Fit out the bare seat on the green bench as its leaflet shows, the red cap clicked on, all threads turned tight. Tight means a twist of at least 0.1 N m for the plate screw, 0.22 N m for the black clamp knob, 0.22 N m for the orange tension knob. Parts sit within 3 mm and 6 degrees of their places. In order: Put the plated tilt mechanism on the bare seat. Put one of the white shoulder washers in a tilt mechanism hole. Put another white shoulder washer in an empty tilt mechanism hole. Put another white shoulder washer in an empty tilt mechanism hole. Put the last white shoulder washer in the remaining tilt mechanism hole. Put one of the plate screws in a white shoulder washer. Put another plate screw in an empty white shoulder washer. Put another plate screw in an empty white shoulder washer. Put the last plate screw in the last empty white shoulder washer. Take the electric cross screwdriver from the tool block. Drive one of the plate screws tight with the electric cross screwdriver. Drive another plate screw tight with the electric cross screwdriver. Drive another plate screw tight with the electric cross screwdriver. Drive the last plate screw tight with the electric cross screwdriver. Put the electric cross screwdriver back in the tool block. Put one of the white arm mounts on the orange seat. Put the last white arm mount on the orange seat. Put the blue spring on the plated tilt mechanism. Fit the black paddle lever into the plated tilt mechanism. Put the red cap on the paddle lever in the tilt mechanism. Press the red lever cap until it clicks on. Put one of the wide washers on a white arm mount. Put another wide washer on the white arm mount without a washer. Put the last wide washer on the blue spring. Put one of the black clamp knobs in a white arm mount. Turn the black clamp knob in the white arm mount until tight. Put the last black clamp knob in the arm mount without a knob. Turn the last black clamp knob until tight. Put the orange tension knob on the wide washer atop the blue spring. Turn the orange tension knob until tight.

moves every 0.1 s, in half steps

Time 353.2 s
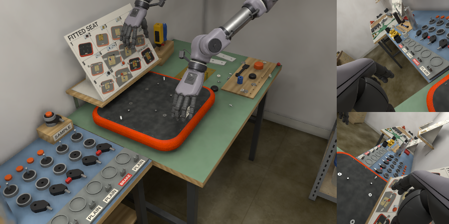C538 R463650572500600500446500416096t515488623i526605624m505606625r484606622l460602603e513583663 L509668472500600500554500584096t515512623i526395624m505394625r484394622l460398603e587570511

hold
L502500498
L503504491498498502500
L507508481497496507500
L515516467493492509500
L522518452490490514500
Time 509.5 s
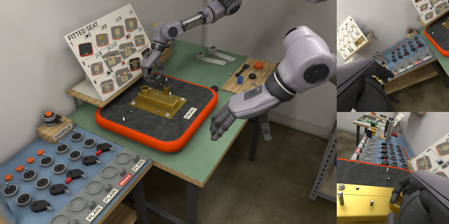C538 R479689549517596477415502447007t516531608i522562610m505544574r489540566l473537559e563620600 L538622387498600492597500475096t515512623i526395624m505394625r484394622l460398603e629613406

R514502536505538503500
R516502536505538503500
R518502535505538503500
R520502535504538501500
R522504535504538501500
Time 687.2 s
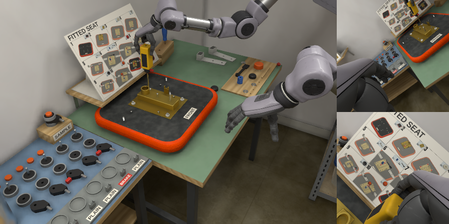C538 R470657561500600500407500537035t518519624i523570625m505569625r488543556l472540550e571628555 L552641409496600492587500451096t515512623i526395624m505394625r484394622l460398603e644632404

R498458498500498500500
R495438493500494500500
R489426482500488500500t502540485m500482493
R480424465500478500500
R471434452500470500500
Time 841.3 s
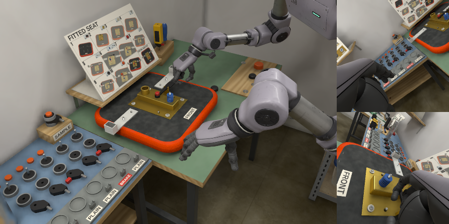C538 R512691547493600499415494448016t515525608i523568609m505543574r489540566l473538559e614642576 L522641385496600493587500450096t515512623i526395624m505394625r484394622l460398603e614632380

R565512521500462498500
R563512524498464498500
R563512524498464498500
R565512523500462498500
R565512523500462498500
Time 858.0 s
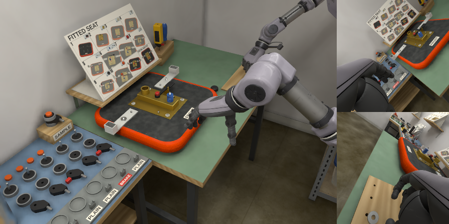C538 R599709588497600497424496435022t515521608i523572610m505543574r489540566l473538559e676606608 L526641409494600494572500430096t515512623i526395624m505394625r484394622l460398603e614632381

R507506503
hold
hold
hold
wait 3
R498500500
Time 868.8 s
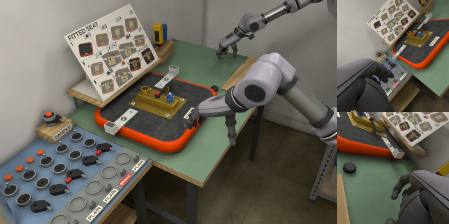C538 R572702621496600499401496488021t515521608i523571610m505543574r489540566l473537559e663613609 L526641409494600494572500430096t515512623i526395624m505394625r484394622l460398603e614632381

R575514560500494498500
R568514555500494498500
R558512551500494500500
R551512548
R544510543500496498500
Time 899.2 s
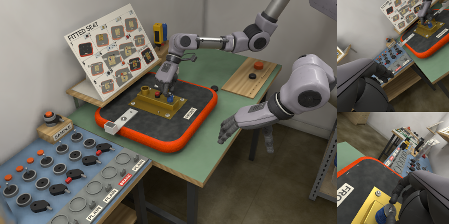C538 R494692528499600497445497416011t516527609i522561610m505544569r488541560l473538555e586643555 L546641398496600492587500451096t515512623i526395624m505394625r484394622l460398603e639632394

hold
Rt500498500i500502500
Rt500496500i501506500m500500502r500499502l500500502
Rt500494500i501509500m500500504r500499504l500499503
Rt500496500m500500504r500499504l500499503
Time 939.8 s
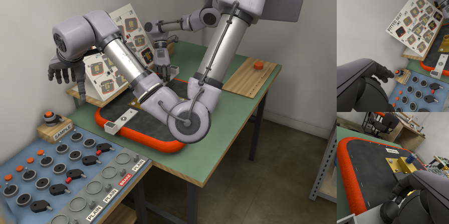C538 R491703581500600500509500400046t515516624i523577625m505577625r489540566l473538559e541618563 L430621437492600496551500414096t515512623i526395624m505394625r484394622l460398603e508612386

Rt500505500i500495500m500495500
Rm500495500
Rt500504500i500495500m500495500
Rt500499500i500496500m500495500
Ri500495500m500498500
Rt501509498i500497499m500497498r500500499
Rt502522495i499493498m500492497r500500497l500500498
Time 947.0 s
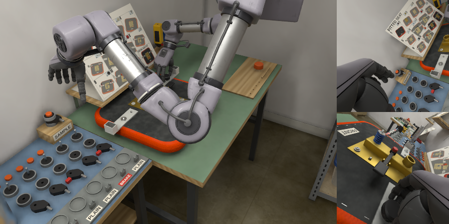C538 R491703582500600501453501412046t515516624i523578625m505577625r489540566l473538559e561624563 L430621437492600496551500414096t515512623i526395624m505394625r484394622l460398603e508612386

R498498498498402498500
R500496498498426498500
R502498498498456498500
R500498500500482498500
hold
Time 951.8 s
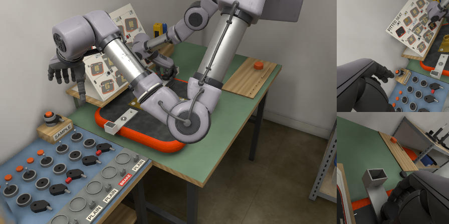C538 R491703581500600500600500509032t514523624i523570625m505569625r488542556l472539551e525613545 L430621437492600496551500414096t515512623i526395624m505394625r484394622l460398603e508612386

Rt500499500i500501500m500501500
hold
Rt500499500i500501500
Rm500501500
Rt500497500i500504500m500504500
Rt501494500i501507500m500508500r500499504l500499503
Rt501495500i501505500m500506500r500498506l500498505
Rt501498500m500503500r500498506l501498505
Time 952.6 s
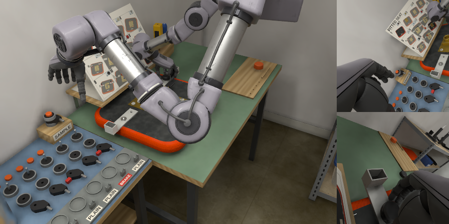C538 R491703581500600500600500509047t515516624i523577625m505577625r488541560l473538554e525613545 L430621437492600496551500414096t515512623i526395624m505394625r484394622l460398603e508612386

R500500500500492500500r500499505l500499505
R500500500500468500500t500501500r500500504
R502500500500440500500
R502502498500412500500l500500501
R502502500500394500500l500500501
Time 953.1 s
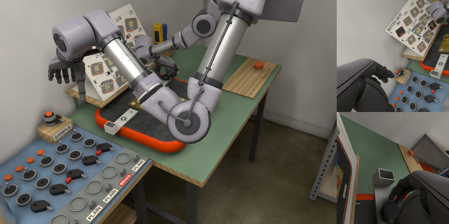C538 R491703582500600499588500548047t515516624i523577625m505578625r489540566l473537559e534620538 L430621437493600496551500414096t515512623i526395624m505394625r484394622l460398603e508612386

R502502500500386502500
R502502500500384502500
R502500500500386502500
R500500500502382502500
R502500502502382502500
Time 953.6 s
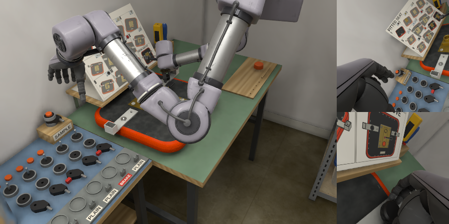C538 R491703581501600499502501600047t515516624i523577625m505578625r489540566l473537559e561629527 L430621436493600496551500414096t515512623i526395624m505394625r484394622l460398603e508612386

R502500502500384502500
R500498502499392504500
R498498500499396504500
R498498500500404502500
R498498502500406502500
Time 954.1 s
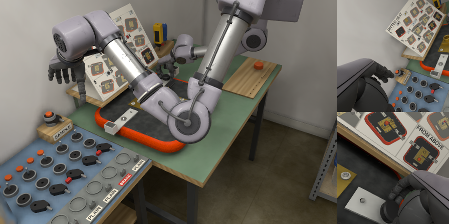C538 R491703581502600500418501557047t515516624i523577625m505578625r489540566l473537559e579630533 L430621437493600496551500414096t515512623i526395624m505394625r484394622l460398603e508612386

R500498502498406502500
R500498502498402502500
R498498500498398500500
R498498500496392501500
R498498500496386501500
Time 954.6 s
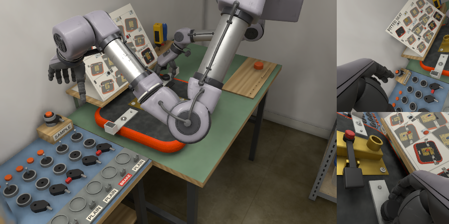C538 R491704581501600501405502470047t515516624i523577625m505578625r489540566l473537559e579628553 L430621437492600496551500414096t515512623i526395624m505394625r484394622l460398603e508612386

R498496500496384501500
R498496500496386501500
R498498500496384501500
R498498500496392499500
R498496498498410498500
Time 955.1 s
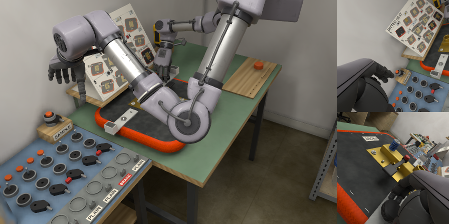C538 R491704582499600500479500402047t515516624i523577625m505578625r489540566l473537559e552622564 L430621437492600495551500414096t515512623i526395624m505394625r484394622l460398603e508612386

R500496498498436498500
R502498498500466498500
R500500498500488498500
hold
hold
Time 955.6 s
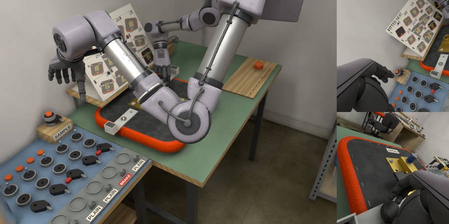C538 R491703581500600499509499400047t515516624i523577625m505578625r489540566l473537559e541617564 L430621437492600496551500414096t515512623i526395624m505394625r484394622l460398603e508612386

Rt500502500i500498500m500498500
Rt500505500i500495500m500495500
Rm500495500
Rt500504500i500495500m500495500
Rt500504500i500495500m500495500
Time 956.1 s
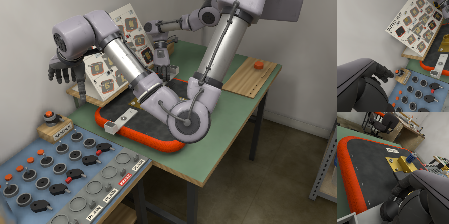C538 R491703581500600499509499400036t515521624i523572625m505572625r489540566l473537559e541617564 L430621437492600496551500414096t515512623i526395624m505394625r484394622l460398603e508612386

Rt500504500i500495500m500495500
Rt500499500i500501500m500495500
Rt501507499i500496499m500497499
Rt502520495i499490497m500492496r500500498l500500498
R500500502t502524494i499488497m500491496r500500497
R500500502500506500500t502522494l500500497
R500498502500530500500t502522494i499488497m500490496r500500497
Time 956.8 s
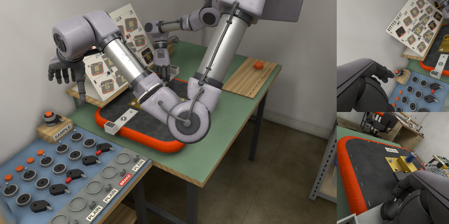C538 R491703581500600499505499400032t514523624i523571625m505569625r489540563l473537557e541618564 L430621436492600496551500414096t515512623i526395624m505394625r484394622l460398603e508612386

R500500500502558500500r500500497l500500498
R500500502502586500500l500500498
R500500502500604500500t503525493i499486497m500488496r500500497l500500498
R500500502500612502500t504528491i499484496m500486495l500500498
R500500502500612502500t504530490i499483496m500485495r500501497l500501498
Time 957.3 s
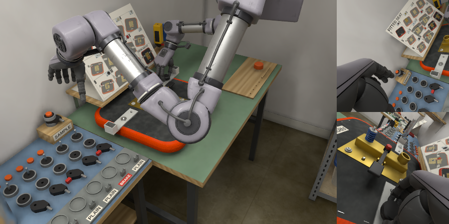C538 R491703581501600500427501432031t514524624i523571625m505569625r488541558l473537554e567625562 L430621436493600496551500414096t515512623i526395624m505394625r484394622l460398603e508612386

R500500502500612502500l500501498
R500500502500612502500r500501498
R500500502502610502500r500501499l500501499
R500500502502606500500
R500500502504602499500
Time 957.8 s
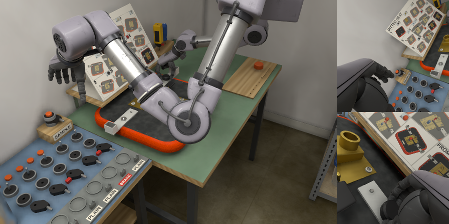C538 R491703582501600498403501526031t515523624i523570625m505568625r488542556l473539552e582630543 L430621436493600496551500414096t515512623i526395624m505394625r484394622l460398603e508612386

R500500502504596499500r500501499l500501499
R500500500504594499500
R500500502504596499500
R500500502502600500500
R500500502502606500500
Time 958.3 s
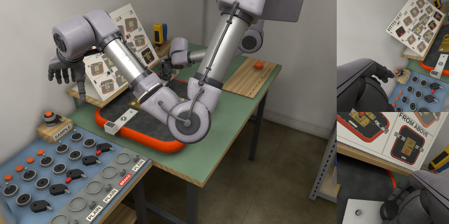C538 R491703581500600499460501591031t514523624i523570625m505568625r488543555l472540551e574630528 L430621436492600495551500414096t515512623i526395624m505394625r484394622l460398603e508612386

R500500502502614498500
R500500502502614498500
R502500502502614498500
R502500500500612498500t508532490
R502500500500604498500
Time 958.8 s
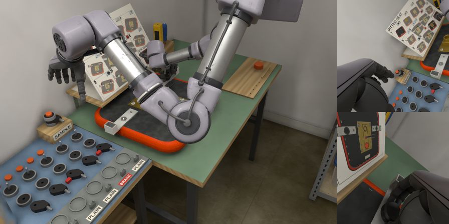C538 R491703582499600500558500581031t509523624i522568625m505569625r488543555l472540551e549626530 L430621437492600496551500414096t515512623i526395624m505394625r484394622l460398603e508612386

R504500499500578498500t511531490i499486496
R504500499500546498500t514532490
R502500500498522498500
hold
Rt515532490m500487495
Rt516532489i499485496
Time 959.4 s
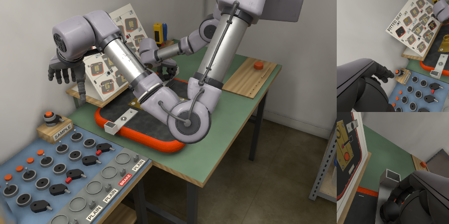C538 R491703581501600500579500562030t508523624i522569625m505568625r488543555l472540551e538622535 L430621436492600496551500414096t515512623i526395624m505394625r484394622l460398603e508612386

R500498502500504500500t511521495i499490498m500491497
Rt502505499i500498499m500498499
R498500502t499500500i500500499m500501500
Rt500499500i500501500
Rm500501500
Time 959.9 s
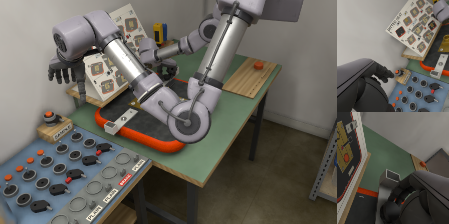C538 R491703582501600500580500561034t507520624i523570625m505569625r488543555l472540551e538622535 L430621437492600496551500414096t515512623i526395624m505394625r484394622l460398603e508612386

Rt502500500i500501500m500501500
Rt501497500i500503500m500504500
Rt504494500i501508500m500508500r500498504l500499503
Rt507493500m500508500r500497506l501498505
Rt506497500i500504500m500504500r500498508l501498506
Rt503501500l500499505
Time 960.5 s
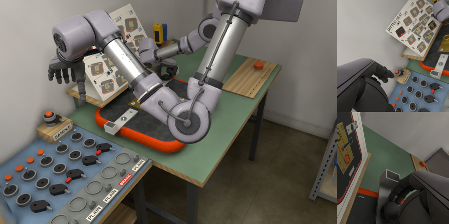C538 R491703582500600500580500560049t513514624i523578625m505578625r489540561l473538556e538622535 L430621437492600496551500414096t515512623i526395624m505394625r484394622l460398603e508612386

Rt501502500i500499500r500500504
R500494500l500500502
R500476500r500500502
R510462498500496500500
R542460497500488500500
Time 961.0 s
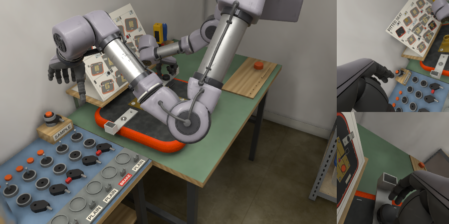C538 R492699582500600500579500561047t514516624i523577625m505578625r489540566l473538559e541623534 L430621437492600496551500414096t515512623i526395624m505394625r484394622l460398603e508612386

R575468497500478500500
R599482497500472500500
R603494496500470500500
R607502498500470500500
R605508498500470500500
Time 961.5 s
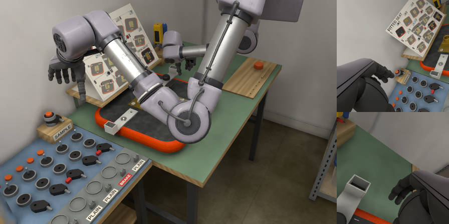C538 R515694581500600499562501578047t514516624i523577625m505578625r489540566l473538559e571630525 L430621436493600496551500414096t515512623i526395624m505394625r484394622l460398603e508612386

R607512498502470500500
R607516496502470500500
R605522496500470500500
R597528497500472500500
R583534498500476500500
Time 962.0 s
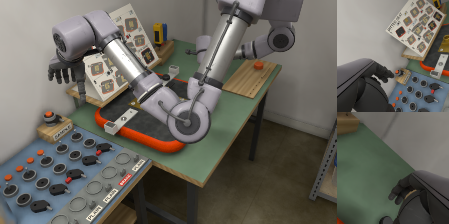C538 R544699580500600500538500592047t514516624i523577625m505578625r489540566l473538559e603625520 L430621437493600496551500414096t515512623i526395624m505394625r484394622l460398603e508612386

R562534497500482500500
R536530500500490500500
R518522499500496500500
R506514499
R502508500
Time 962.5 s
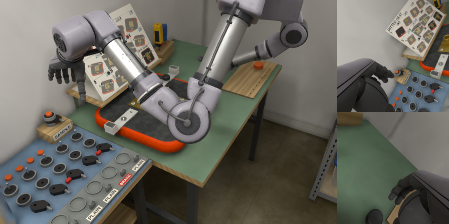C538 R553706579500600500530500595047t514516624i523577625m505578625r489540566l473538559e610622521 L430621437492600496551500414096t515512623i526395624m505394625r484394622l460398603e508612386

hold
hold
R494520501t501499501i500501500m500501500
R488540500t501496501i500505500m500504500
R486546500t501495500i501506500m500506500
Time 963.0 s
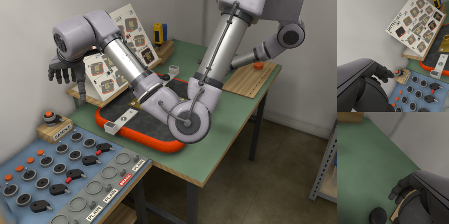C538 R552711579500600500530500595049t515514625i523579625m505579625r489540566l473538559e608623522 L430621437492600496551500414096t515512623i526395624m505394625r484394622l460398603e508612386

R490544500t500496500
R498536500
R500528500
R500516500
hold
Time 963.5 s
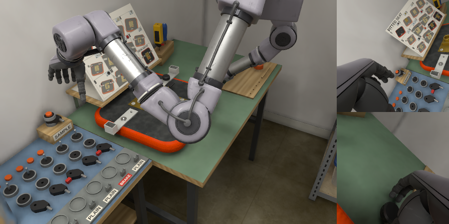C538 R551720579500600500530500595058t515510625i524583625m505583625r489540566l473538559e603626524 L430621437492600496551500414096t515512623i526395624m505394625r484394622l460398603e508612386

hold
hold
Rt500504500i500497500m500497500
Rt500506500i500495500m500495500
Rm500495500
Rt500504500i500495500m500495500
